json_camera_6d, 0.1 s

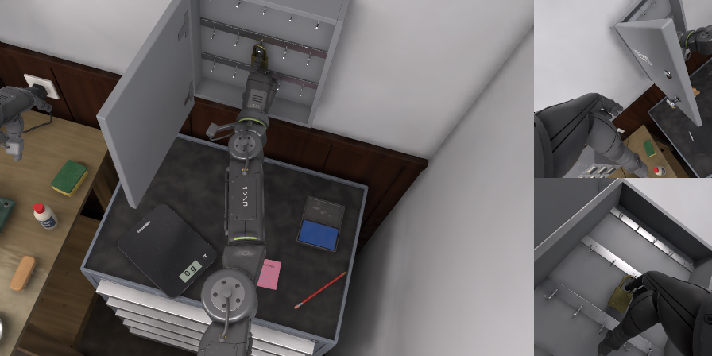R -26 -221 1147, 2 -49 87, 25 -84 -47, 61, tips 13 -11 103, 13 89 104, 5 37 62, -8 34 56, -18 33 50. L -391 -80 869, -9 44 89, -26 86 -45, 81, tips 13 10 103, 18 -89 104, 3 -89 105, -11 -90 102, -24 -88 86. Camera 1351, 9 -44 -89
{"right": {"position": [-0.026, -0.221, 1.147], "rotation": [-0.969, -0.226, -0.104, 0.248, -0.845, -0.475], "gripper": 0.061, "thumb": [0.013, -0.011, 0.103], "index": [0.013, 0.089, 0.104], "middle": [0.005, 0.037, 0.062], "ring": [-0.008, 0.034, 0.056], "little": [-0.018, 0.033, 0.050]}, "left": {"position": [-0.391, -0.080, 0.869], "rotation": [0.962, 0.269, -0.041, -0.258, 0.856, -0.447], "gripper": 0.081, "thumb": [0.013, 0.010, 0.103], "index": [0.018, -0.089, 0.104], "middle": [0.003, -0.089, 0.105], "ring": [-0.011, -0.090, 0.102], "little": [-0.024, -0.088, 0.086]}}

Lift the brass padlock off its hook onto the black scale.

{"right": {"position": [-0.025, -0.219, 1.151], "rotation": [-0.968, -0.226, -0.106, 0.249, -0.844, -0.475], "gripper": 0.061, "thumb": [0.013, -0.010, 0.104], "index": [0.013, 0.089, 0.104], "middle": [0.005, 0.037, 0.062], "ring": [-0.008, 0.033, 0.056], "little": [-0.018, 0.033, 0.050]}, "left": {"position": [-0.389, -0.079, 0.869], "rotation": [0.962, 0.269, -0.040, -0.258, 0.857, -0.446], "gripper": 0.081, "thumb": [0.013, 0.010, 0.103], "index": [0.018, -0.089, 0.104], "middle": [0.003, -0.089, 0.105], "ring": [-0.011, -0.090, 0.102], "little": [-0.024, -0.088, 0.086]}}
